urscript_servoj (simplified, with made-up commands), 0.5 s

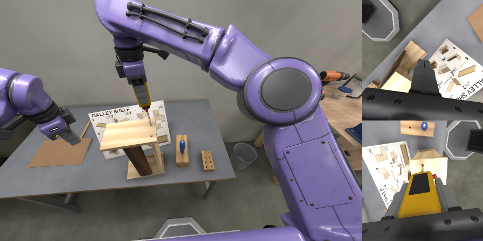R joints 131 -11 70 48 -2 -122 -5, 489 96 502, 2 0 -100, -97 -22 -2, 46. L joints 119 80 82 118 55 133 117, 405 346 385, 1 0 -100, 80 60 1, 0. Torso joints 828. Base. Camera 125 -7 763, 67 -5 -74, -8 -100 0
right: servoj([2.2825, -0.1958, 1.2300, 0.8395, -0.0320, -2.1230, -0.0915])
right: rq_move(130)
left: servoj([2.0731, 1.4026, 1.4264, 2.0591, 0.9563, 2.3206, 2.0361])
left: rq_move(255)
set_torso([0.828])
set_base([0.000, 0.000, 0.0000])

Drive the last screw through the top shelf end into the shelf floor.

right: servoj([2.2617, -0.1977, 1.2222, 0.8496, -0.0422, -2.1044, -0.0980])
right: rq_move(157)
left: servoj([2.0725, 1.3952, 1.4252, 2.0475, 0.9565, 2.3210, 2.0316])
left: rq_move(241)
set_torso([0.827])
set_base([0.000, 0.000, 0.0001])
